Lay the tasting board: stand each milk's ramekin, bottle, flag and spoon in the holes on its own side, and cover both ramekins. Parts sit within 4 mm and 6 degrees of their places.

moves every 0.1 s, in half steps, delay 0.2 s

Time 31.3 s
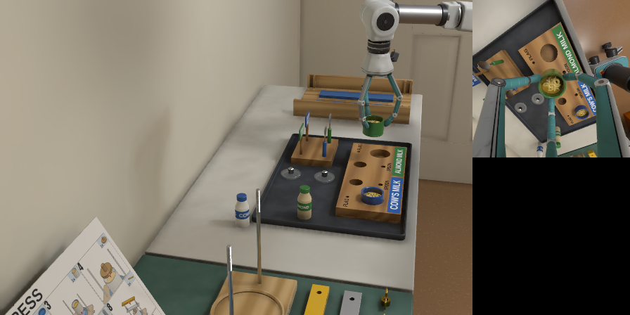C526 R591676653500600500524500403051t500470698i529517699m473517699e676609670

R531578537
R518574520
R511556508
R504532501
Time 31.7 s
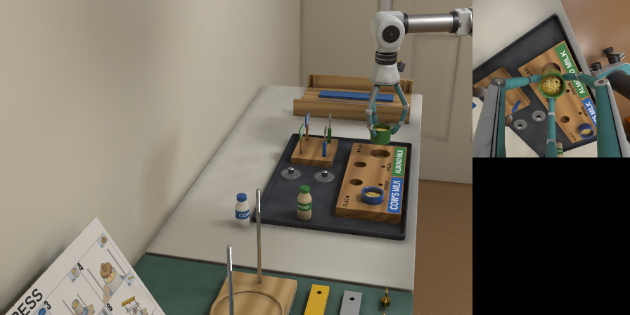C526 R598687662500600500524500403051t500470698i529517699m473517699e686612669

hold
R501502496
R501500496
hold
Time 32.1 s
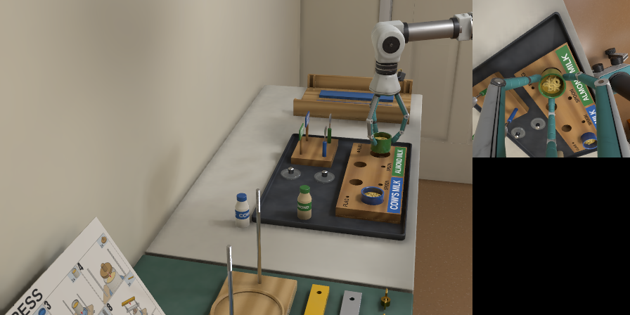C526 R598693663500600500524500403051t500470698i529517699m473517699e687613669

hold
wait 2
R500500498t500519496i470484490m530485490
R500504498498500500500
R500508498498500498500
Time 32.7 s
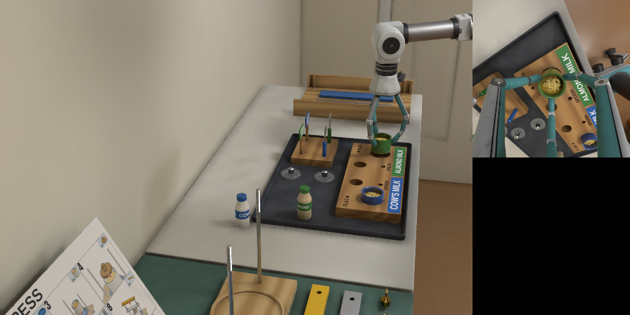C526 R598694663500600500524500403051t500470698i529517699m473517699e687613669

R500510498
R500510498
R500510498
R502510498
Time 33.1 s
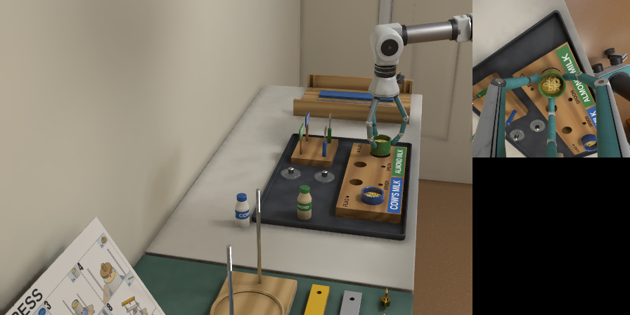C526 R598696663501600499524499403051t500470699i529517699m473517699e686614669

R500510498
R500510498
R500510498
R503510496
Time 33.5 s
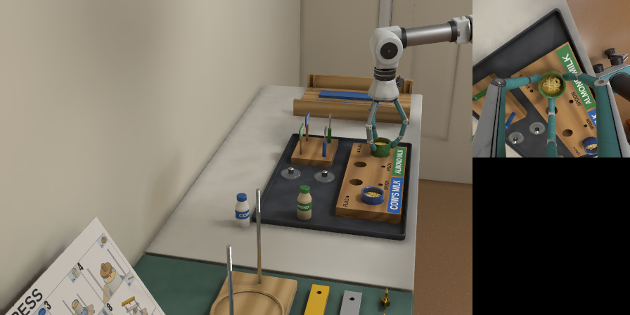C526 R598698663501600499524499403051t500470699i529517699m473517699e686614669

R503510496
R501510496
R500510498
R500506498e496496501
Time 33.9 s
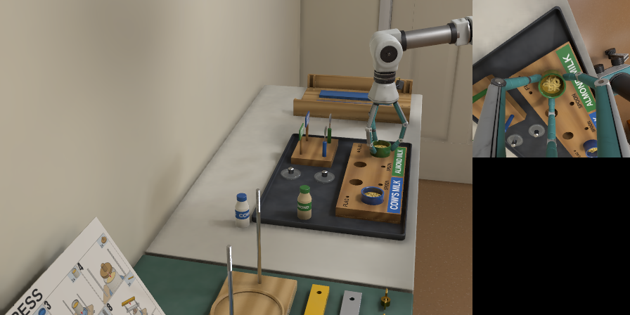C526 R598700663501600499524499403051t500470699i529517699m473517699e686614669

R500504498t500514497i476488493m523488493
Rt500505499i492496498m508496498
R501500496t500499500i501500500m499500500
Rt500499500i501501500m499501500
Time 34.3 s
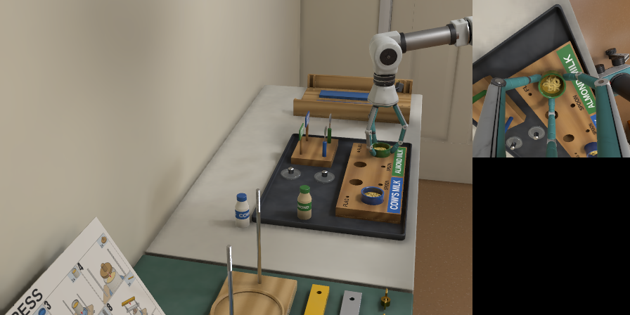C526 R598702663501600499524499403051t500470699i529518699m473517699e685614669

Rt500498500i501501500m499501500
Rt500498500i501501500m498501500
Rt500494500i505502500m495503500
Rt500490500i508504500m492504500
Ri506503500m493503500
Ri502501500
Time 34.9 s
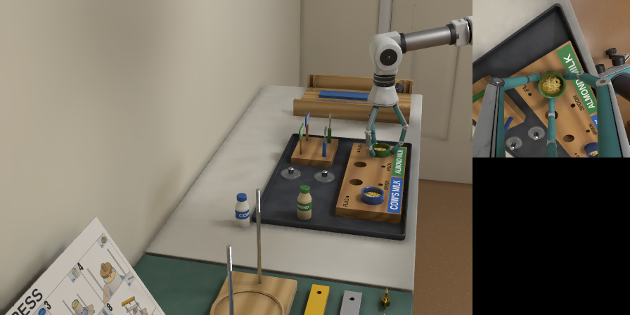C526 R598702663501600499524499403059t500465699i532519699m469519699e685614669

hold
Rt500499501
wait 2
R499462496
R495426493t500503500i498498500m502498500
R481392482t500505500i496497500m504497500
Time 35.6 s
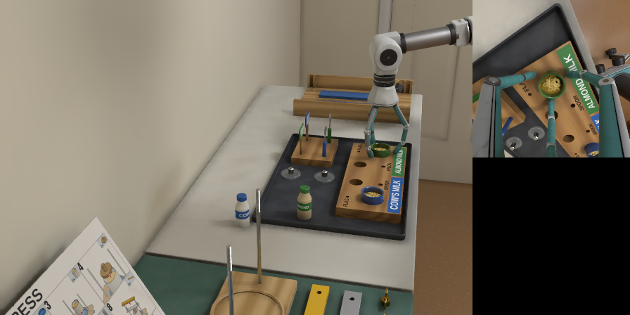C526 R598702663501600499524499403074t500456700i537522699m463522699e685614669

R464384468t500505500
R439396449t500505500i496498500m504498500
R418416434t500505500i496498500m504498500
R404442421t500502500i498499500m502499500
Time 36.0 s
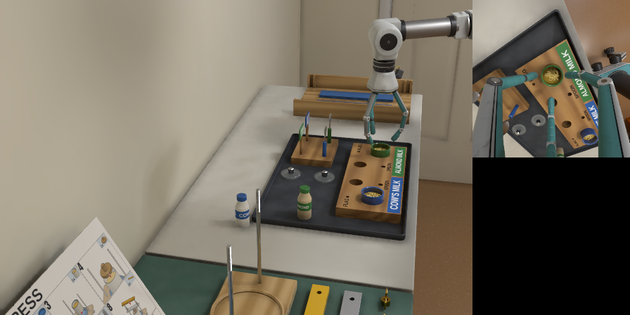C526 R596689661501600499524499403066t500461700i534519699m466520699e684612669

R395462415t500508498i491495498m509495498e383486494
R392480410t500501500i498499500m502499500e380490490
R388490410t500506499i494497499m506497499e375490481
R388496410t500497501i503502501m497502501e375494474
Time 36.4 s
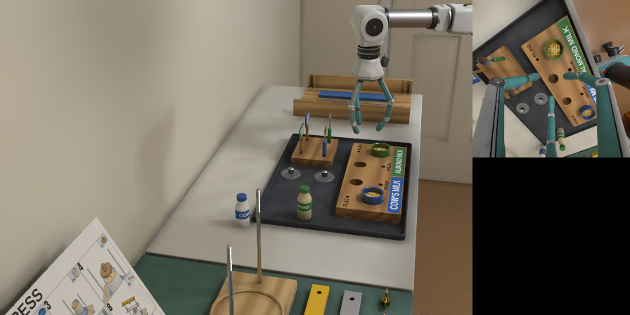C526 R581678650501600499524499403056t500466699i530517699m470517699e667610669

R388496410500500502500
R390498408
R390498410t500499500
R388498410
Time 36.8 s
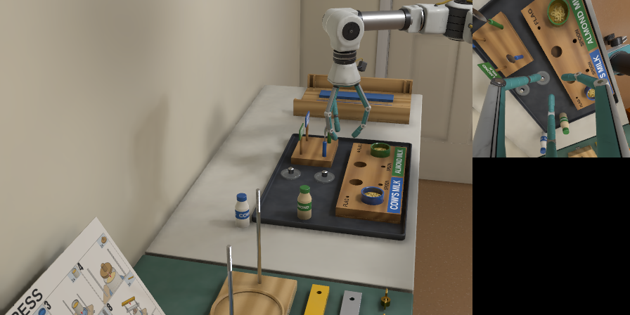C526 R563677636502600499524499403053t500467700i528516699m472517699e646608665

R388498410
R390498410502500502500
R390498410
R390496410
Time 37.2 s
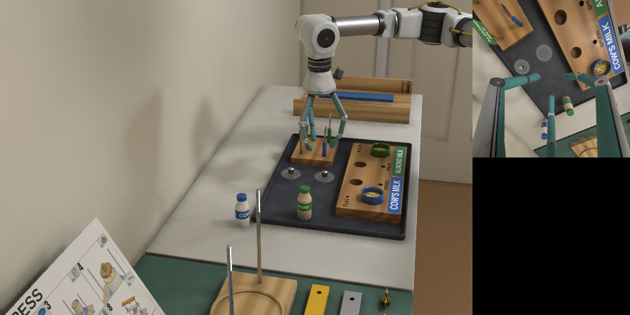C526 R545677621502600499524499403055t500466700i530517699m471517699e626608657

R390496410
R388498410
R390500410
R390502410
